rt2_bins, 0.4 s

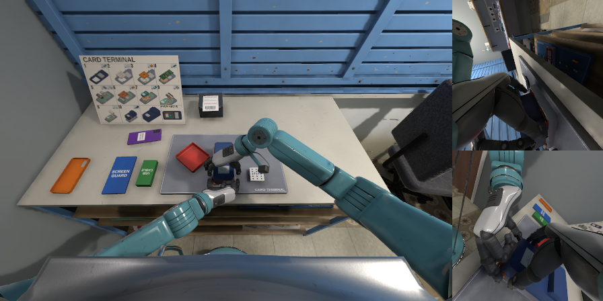R 401 8 73, 0 1 -100, 0 100 1, 87, tips 15 -4 124, 21 98 125, 4 98 125. L 378 8 47, 85 0 -53, 0 100 0, 60, tips 15 4 124, 15 -98 125, 6 -44 74. Base. Head 0 54. Camera 120 0 599, 58 0 -81, 0 -100 0

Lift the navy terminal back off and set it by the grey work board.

0 128 128 127 128 128 128 23 128 128 128 128 128 128 128 128 128 131 128 126 128 128 128 95 128 128 128 128 128 128 128 128 128 128 128 128 128 128
